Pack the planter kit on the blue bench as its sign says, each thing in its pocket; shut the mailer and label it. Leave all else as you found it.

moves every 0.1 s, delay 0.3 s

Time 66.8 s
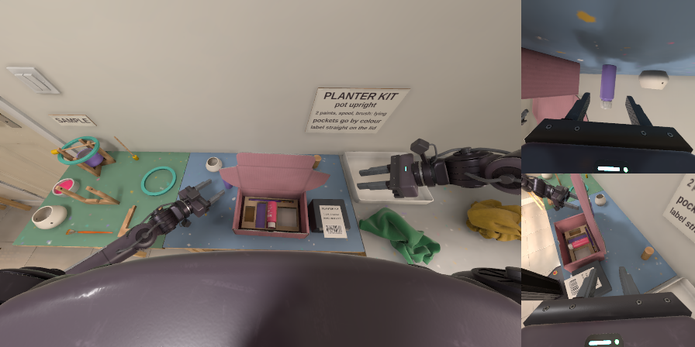C558 R576617315435571528540500592040e626525229 L457654330562529573424500564065e382591224 E500558

hold
L504502504
L508505510
L512508514
L514509515500500500491
L513507514
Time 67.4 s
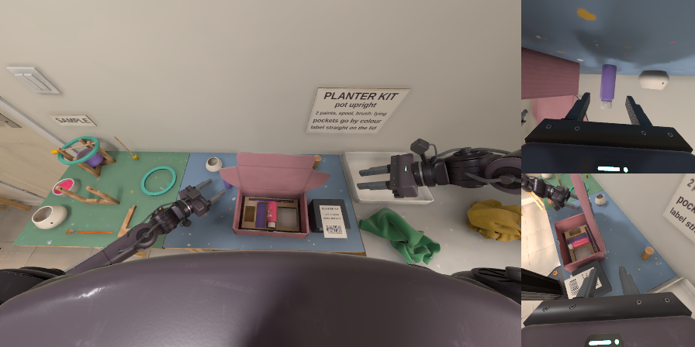C558 R576617315435571528540500592040e627525229 L458654331561530573423500564065e382592225 E500558

L510505511501500500482
L506504506
L503502503
hold
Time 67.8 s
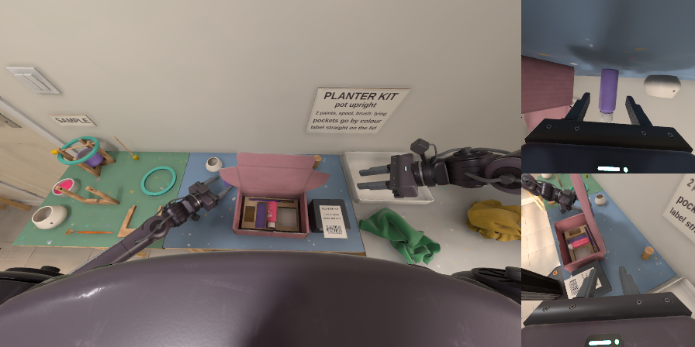C558 R576617315435571528540500592040e626525229 L463658338561529573423500564063e388600229 E500558

hold
L500500500500500500482
hold
L499499499
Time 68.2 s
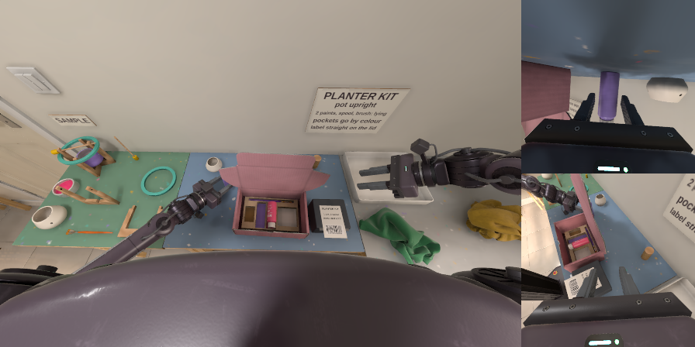C558 R576617315435571528540500592040e626525229 L465659340561529573423500564047e390602231 E500558

hold
hold
hold
L500494499
L498488499499498500500
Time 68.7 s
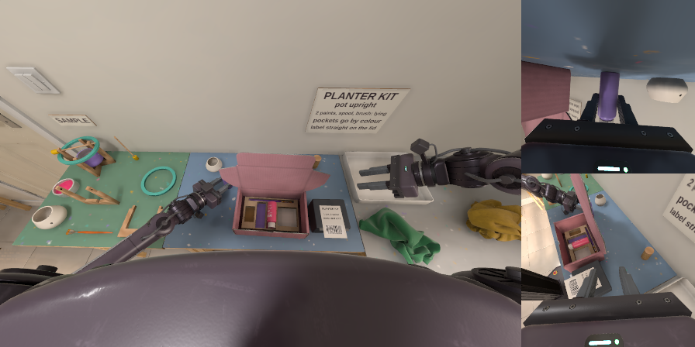C558 R576617315435571528540500592040e626525229 L465659340561529573423500564033e390602231 E500558

L489483495493493499500
L480481490487487497500
L476483486481480494500e490483480
L475488483476474490500
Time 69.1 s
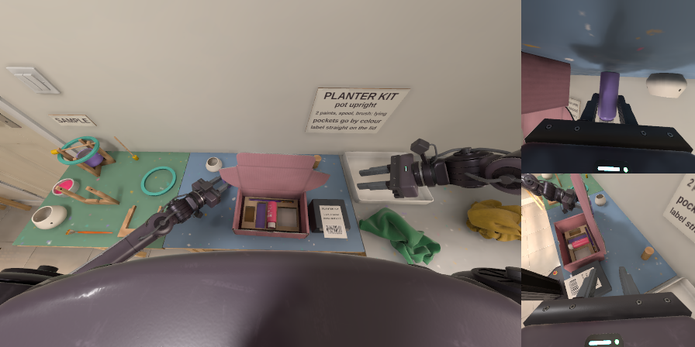C558 R576617315435571528540500592040e626525229 L465657340560530574423500563033e389601230 E500558

L479492482475472487500
L485494482477472485500
L490494483478471483500
L495494483478471481500
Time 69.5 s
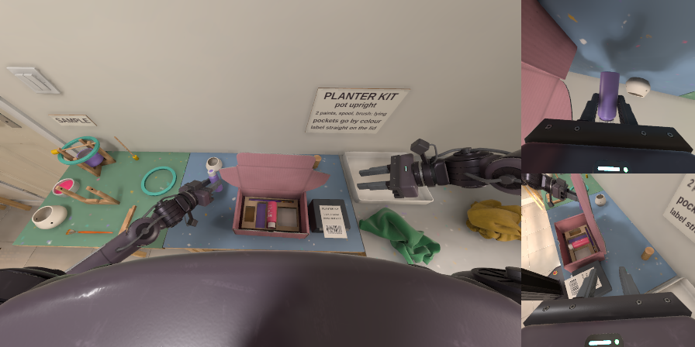C558 R576617315435571528540500592040e627525229 L456650335542547578409522535033e384593222 E500558

L499495484480471481500e516515490
L501495485482470481500e522522490
L505495485483470480500e528527491
L508495486484471480500e538532493
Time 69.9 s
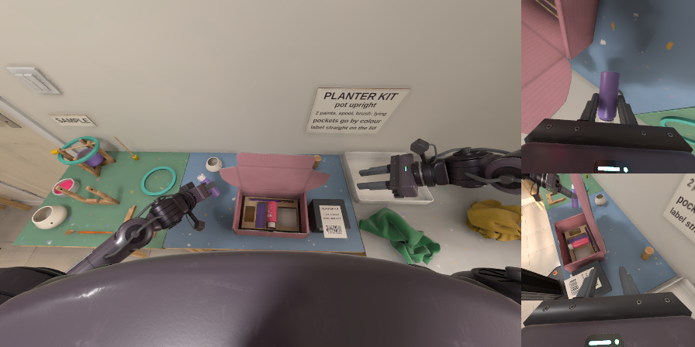C558 R576617315435571528540500592040e626525229 L451647326522568570418551476033e385593217 E500558

L510494487486471480500e550536493
L511495488487471481500e563537494
L513496488488472482500e574533495
L515496489489473483500e580525495
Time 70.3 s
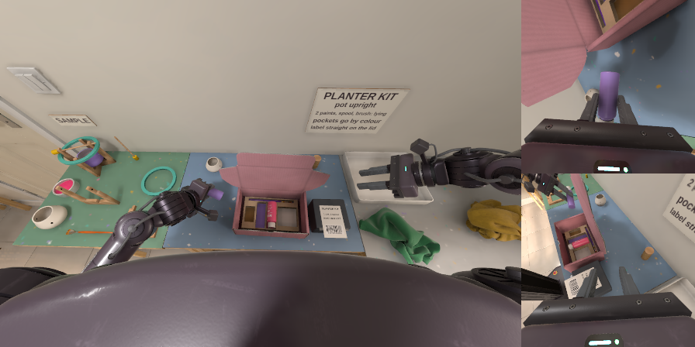C558 R576617315435571528540500592040e626525229 L453645320514579560456559432033e398604212 E500558

L518496489489471483500
L521495489489468482500
L524495489490466482500
L526496489491466483500
